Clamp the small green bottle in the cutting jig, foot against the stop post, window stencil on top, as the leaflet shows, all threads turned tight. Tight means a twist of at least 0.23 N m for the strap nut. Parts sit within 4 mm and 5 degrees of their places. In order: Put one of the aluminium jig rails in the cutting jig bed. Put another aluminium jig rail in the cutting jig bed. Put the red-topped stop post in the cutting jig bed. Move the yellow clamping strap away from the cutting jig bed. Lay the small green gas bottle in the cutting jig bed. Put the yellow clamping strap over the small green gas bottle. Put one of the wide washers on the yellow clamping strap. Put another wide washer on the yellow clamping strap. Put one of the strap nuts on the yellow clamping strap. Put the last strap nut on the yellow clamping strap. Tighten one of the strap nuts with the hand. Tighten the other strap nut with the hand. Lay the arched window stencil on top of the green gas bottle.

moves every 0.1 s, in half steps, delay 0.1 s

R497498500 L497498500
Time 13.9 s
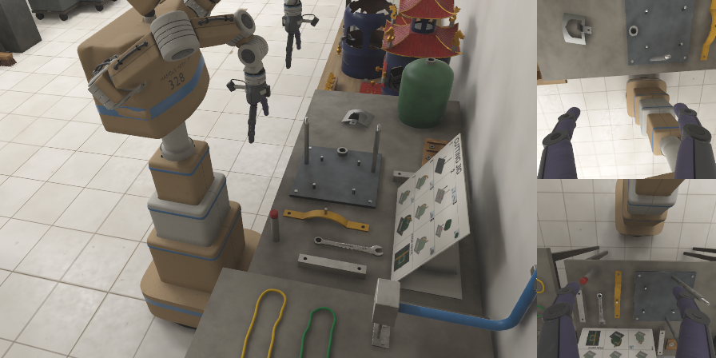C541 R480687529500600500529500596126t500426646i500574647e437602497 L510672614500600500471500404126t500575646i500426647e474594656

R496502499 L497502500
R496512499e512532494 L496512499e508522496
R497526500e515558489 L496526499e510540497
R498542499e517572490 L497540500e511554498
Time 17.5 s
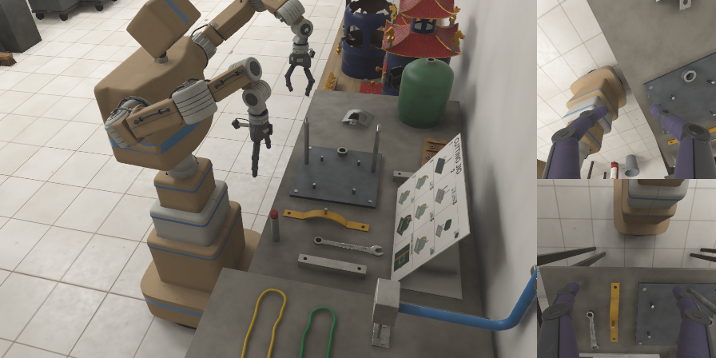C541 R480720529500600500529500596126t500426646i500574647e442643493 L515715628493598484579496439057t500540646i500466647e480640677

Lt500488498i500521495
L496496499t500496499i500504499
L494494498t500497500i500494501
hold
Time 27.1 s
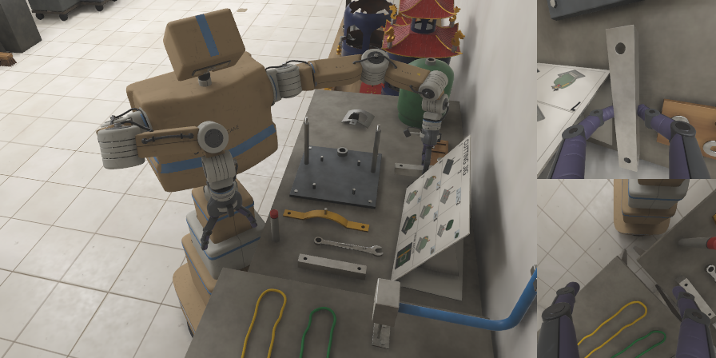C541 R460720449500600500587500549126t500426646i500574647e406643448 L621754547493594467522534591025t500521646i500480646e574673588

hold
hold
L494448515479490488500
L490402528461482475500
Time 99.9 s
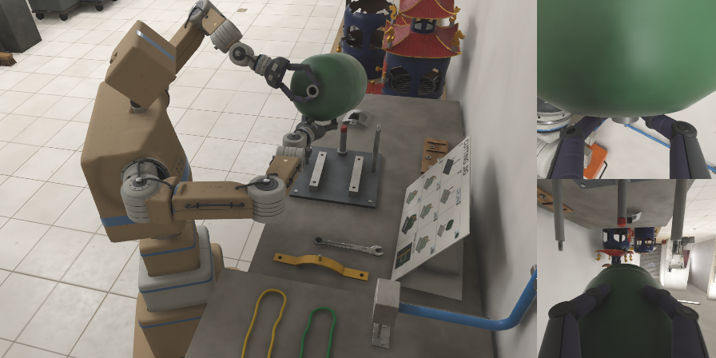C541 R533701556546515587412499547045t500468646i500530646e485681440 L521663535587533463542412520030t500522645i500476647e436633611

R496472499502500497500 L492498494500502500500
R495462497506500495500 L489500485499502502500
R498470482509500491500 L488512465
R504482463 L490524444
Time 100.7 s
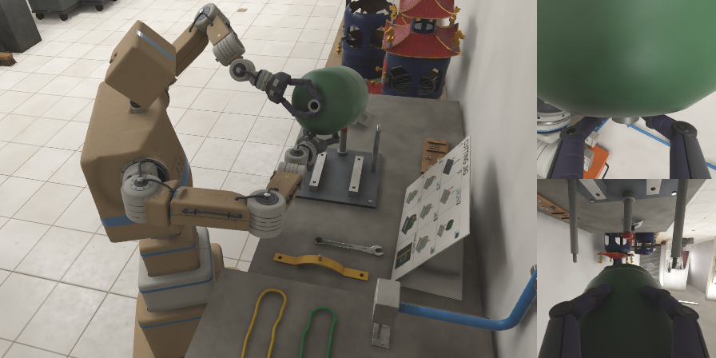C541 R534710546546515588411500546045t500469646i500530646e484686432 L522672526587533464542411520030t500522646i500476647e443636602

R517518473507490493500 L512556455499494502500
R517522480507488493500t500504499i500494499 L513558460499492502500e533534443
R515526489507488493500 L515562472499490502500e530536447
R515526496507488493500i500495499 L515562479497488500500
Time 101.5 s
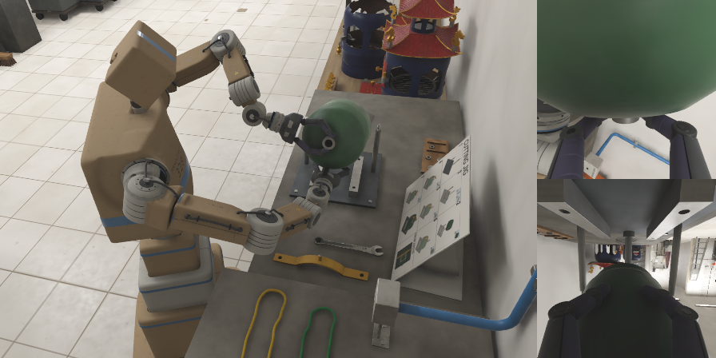C541 R540736538531514594405498532045t500469646i500530647e480701435 L532698516592533478538411526030t500522646i500476647e455650581

R506504516502492494500 L507538505493494503500
R502496511498498496500t500507499i500491498 L499528509490498503500
R499490512495500497500t500508499i500489498 L496518512487500505500
R499486512492500497500 L497514515483502507500
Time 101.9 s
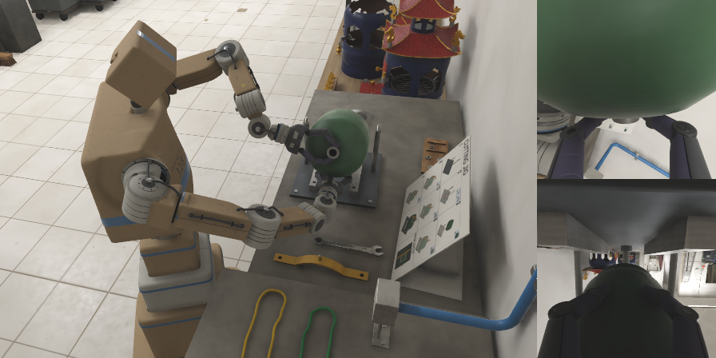C541 R541746540526518595404498527045t500469646i500530646e478706443 L535708518593533482537412531030t500523646i500476647e457656580

R499482512491498496500 L497508518481502506500e499504533
R500480510492498497500t500506499i500490498 L497504515484502506500
R500480507495500497500t500505499i500492498 L496502509
R499484502500500497500t500504499i500494499 L497500505
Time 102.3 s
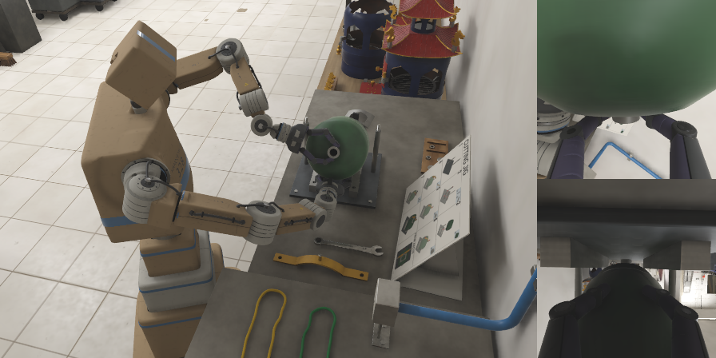C541 R541752540525528593404498527045t500469646i500530647e479705445 L536711523592534479540417540030t500523646i500476646e457657586

R499492494501500498500t500503499i500495499 L499500504497502500500
R501498491i500496499 L503500510
R500500493t500501500i500497500
hold
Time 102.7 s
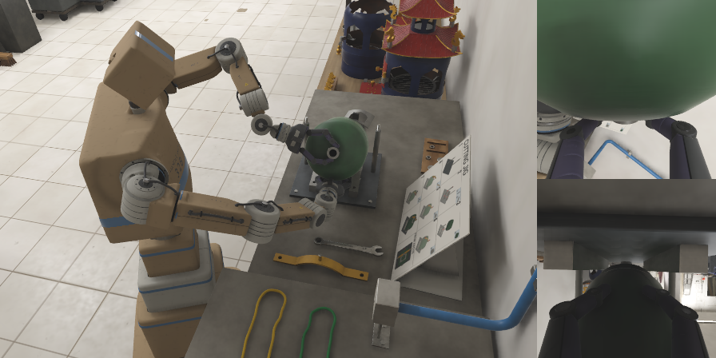C541 R542752539525529592404499527042t500471645i500530647e479705446 L536712523591533477540418541030t500522646i500476647e457658588

Ri500499500
R497508505t500498500i500502500
hold
Rt500499500
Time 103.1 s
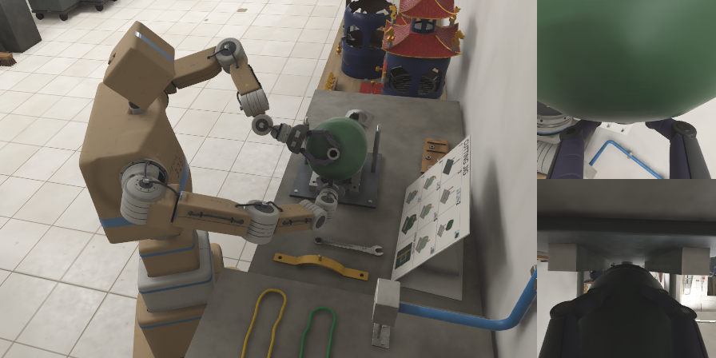C541 R542753539525529592404499527041t500470646i500528647e479706447 L536712523591534477540418540030t500522646i500476647e457658588

hold
R496496499t500494500i500507500
R493494493t500487500i500513500
R492492484
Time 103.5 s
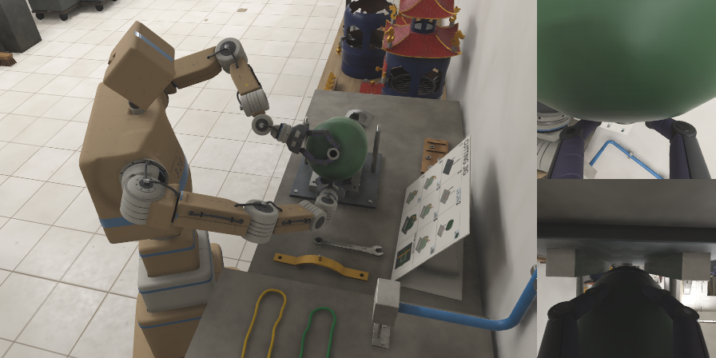C541 R542754539525529592404499527050t500466646i500533647e478706447 L536712523591534477541418540030t500522646i500476647e457658588

R489490478
R488490479
R488490479500498497500
R487490476e505488479
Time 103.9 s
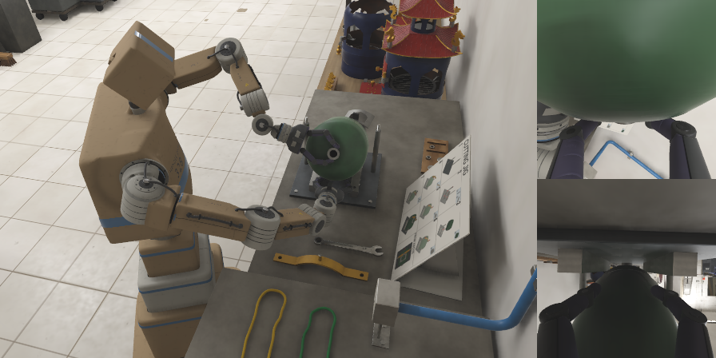C541 R540753534526529592404499527069t500457646i500542647e479705441 L536712523591534477541418540030t500522646i500475647e457658588

R485488462e505482465
R479484446e501482442
R475482431
R472482424
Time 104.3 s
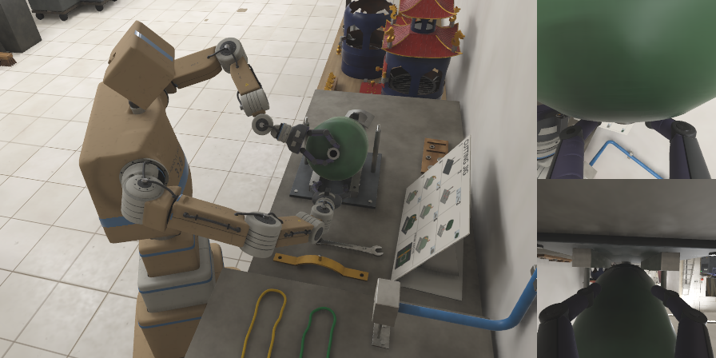C541 R537751525526529592404500527069t500457646i500542647e480701431 L536712523591534477541418540030t500522646i500475647e457658588

R471482426
R470478425496498502500
R460464428478498507500
R451446431460498511500
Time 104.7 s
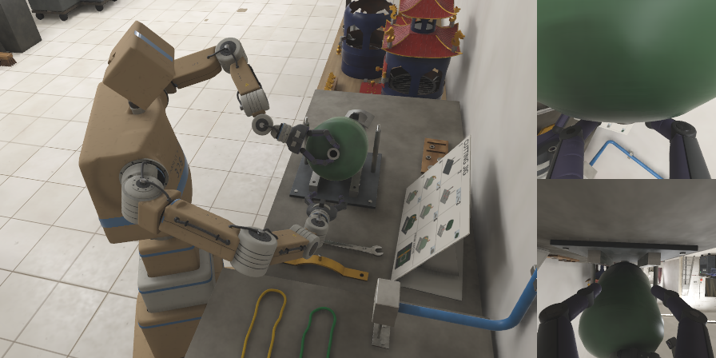C541 R531748509525532591404500527070t500457646i500542647e477696414 L536712523591534477541418540030t500522646i500475647e457658588

R443436431449498513500
R441436431446498514500
R441436431445498515500
R443434431448498515500e475388494
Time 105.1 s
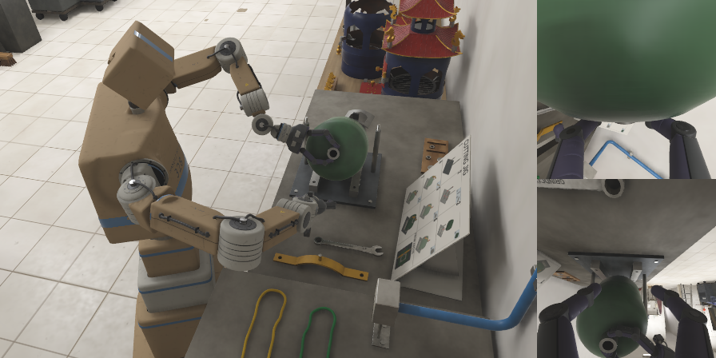C541 R520736494521562576404500527070t500457646i500542647e473672401 L536712523591534477541418540030t500522646i500475647e457658588

R446422423458498512500
R450416418470500508500
R453412418477500506500
R452408415478500507500
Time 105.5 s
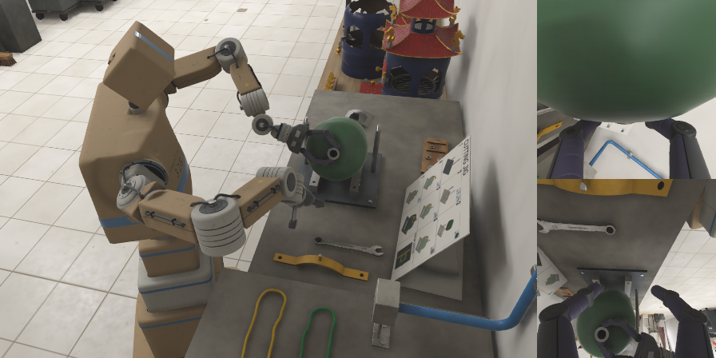C541 R509721477516580558404500527070t500457646i500542647e464654395 L536712523591534477540418540030t500522646i500475647e457658588

R453410418478498507500
R453410421478498507500 Lt500474489i500546471
R453408418478500507500
R453408418478500507500
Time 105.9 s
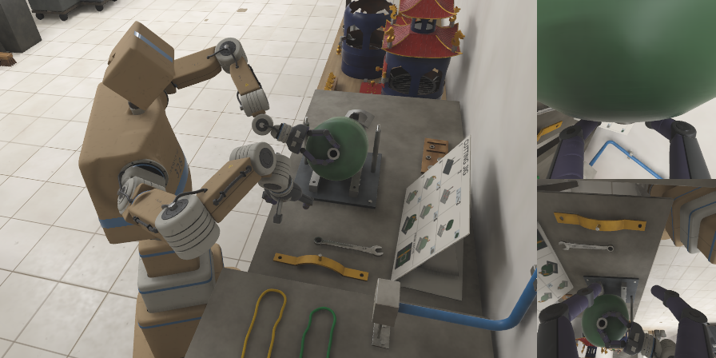C541 R499704460513588546403501526070t500457646i500543647e452646388 L536712523591534477540418540030t500522646i500475647e457658588

R450408418478500507500
R452414425481500506500
R469442454
R486476485493500503500
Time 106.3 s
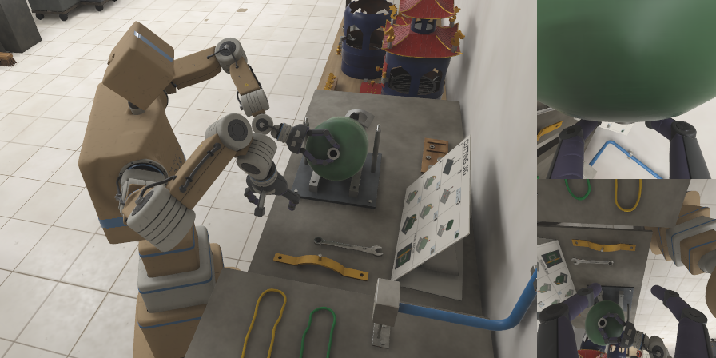C541 R490687443510593535403501526070t500456646i500543647e442638387 L536712523591534477540418540030t500522646i500475647e457658588

R497492500496500502500
hold
hold
R496496502
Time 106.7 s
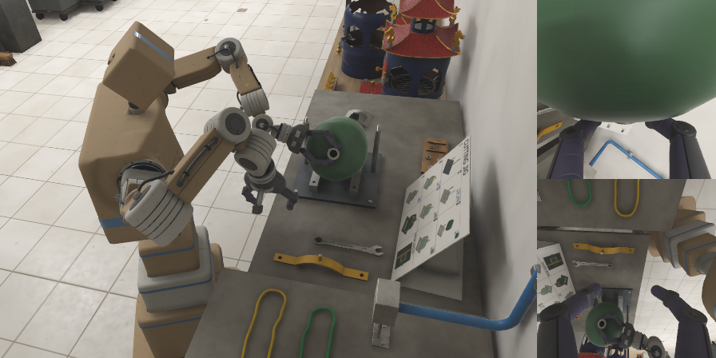C541 R490686442509594534403500526070t500456646i500543647e441636388 L536712523591534477540418540030t500522646i500475647e457658588

L501490513 B499499499
L505492521496496502500 B497499496
L507492529 B495498494
L507492535497494500500 B494497491
L511492544497494500500 B492495489
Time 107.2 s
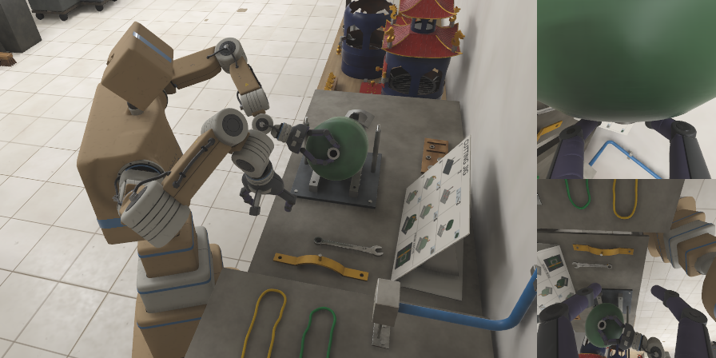C541 R488686440509594533404500527070t500456646i500543647e439636387 L536712523591534477541418540030t500522646i500475647e457658589

L514494549497492500500 B491494487
L517492556497492500500 B489494484
L518492561496492502500 B488494482
L517492566496492502500 B487493482
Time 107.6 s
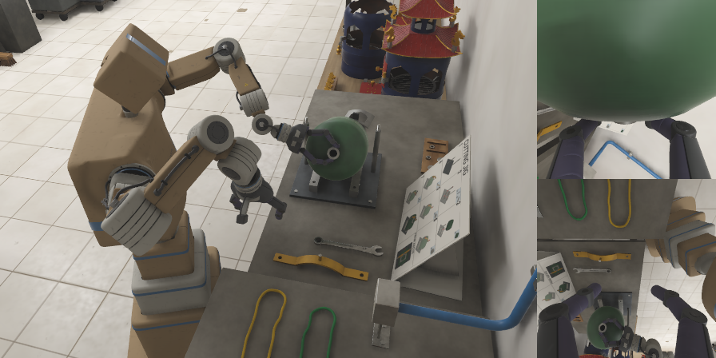C541 R482686434511594533405500531070t500456646i500543647e431636382 L536712523591534477540418540030t500522646i500475647e456658588

L519492567497490500500e492494529 B486492481
L519494570499490502500 B485492480
L519492570497490500500 B486492480
L520492573497490500500 B486492479
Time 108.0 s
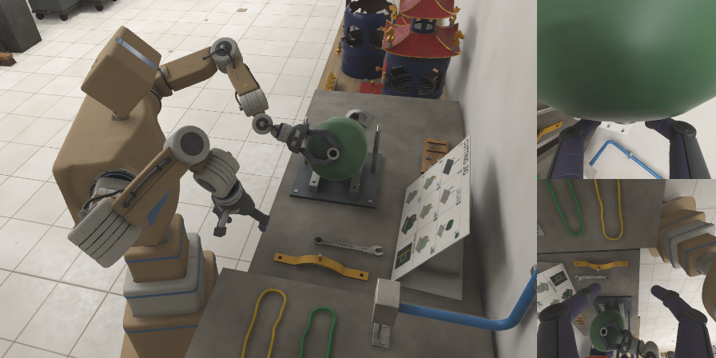C541 R473686425513594532407500536070t500456646i500543647e419636376 L536712523591534477541418540030t500522646i500475647e454657587

L519492570497490500500 B486492480
L518492564497490500500 B486493481
L518490561496490502500 B487493482
L516490558496492502500e491496523 B488494483
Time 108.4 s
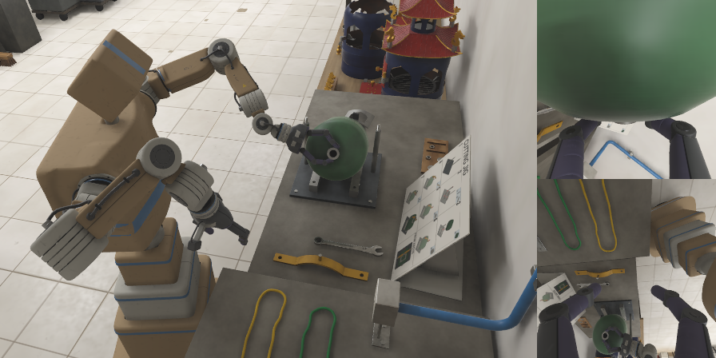C541 R462686416514594532409500541070t500456646i500543647e406636371 L536712523591534477541418540030t500522646i500475647e451657586

L515490552497492500500 B490494485
L512490545497494500500 B491495487
L510490539497494500500 B493496490
L508490530 B494497492
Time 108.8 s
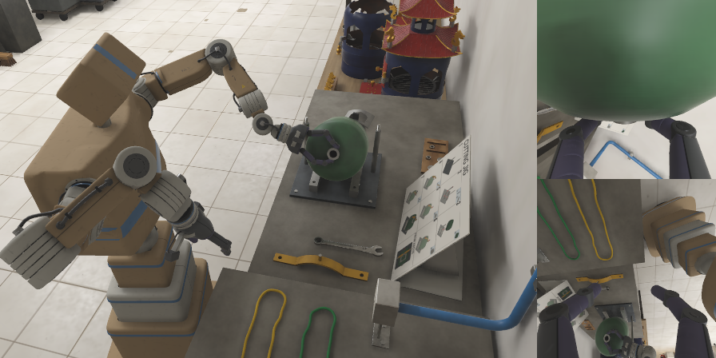C541 R454686410516594531411500545070t500456646i500543647e396636367 L536713523591534477541418540030t500522646i500475647e450657584

L507490522 B496498495
L503490517
L500488517494496501500 B500499498
L497490522 B501498496
